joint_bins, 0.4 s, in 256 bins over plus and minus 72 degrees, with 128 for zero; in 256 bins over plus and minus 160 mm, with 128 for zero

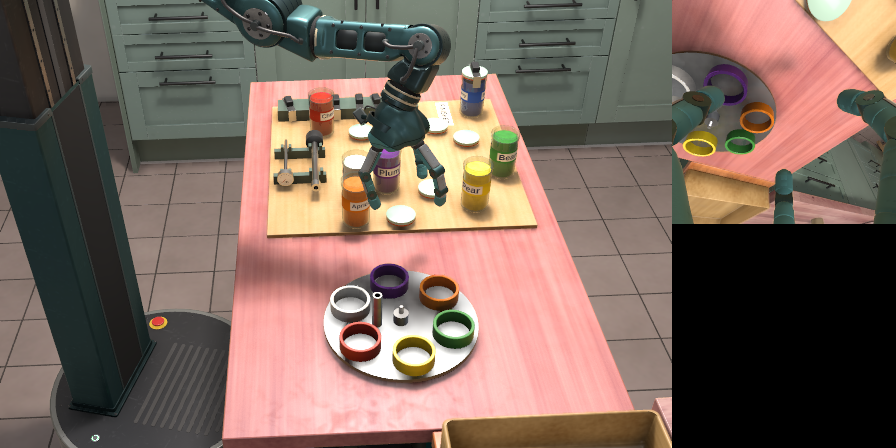R joints 9 53 41 -24 -113 -35, 625 -134 158, 25 -8 -96, 89 41 20, 107, tips 0 -65 153, 52 30 153, -52 30 153. Torso joints 812. Base. Camera 757 -1255 962, -18 77 -61, 98 22 -2

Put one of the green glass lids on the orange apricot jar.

122 124 133 116 131 105 134 128 137 128 121 123 128 135 123 128 128 128 128 128
